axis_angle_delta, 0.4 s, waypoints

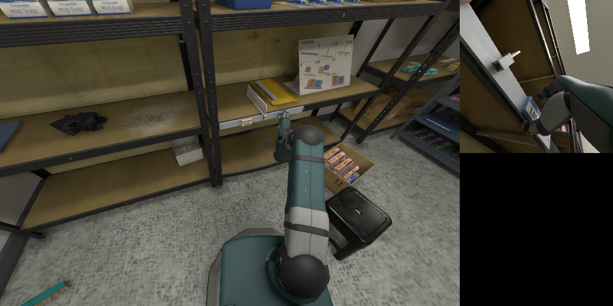R 765 -119 612, 99 -13 1, -3 -8 100, 30, tips 15 16 124, 15 77 126, 7 44 74. Base. Head 1 49. Camera 18 174 1129, 66 1 -75, 1 -100 0

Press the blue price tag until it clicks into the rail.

position: -1.6 -0.5 -2.3; rotation: -0.07 -0.01 -1.00 0.7; gripper: 2.9; thumb: 0.0 0.0 0.0; index: 0.0 0.1 0.0; middle: 0.0 0.0 0.0
base: 0.0 0.0 0.0
head: -0.1 0.0
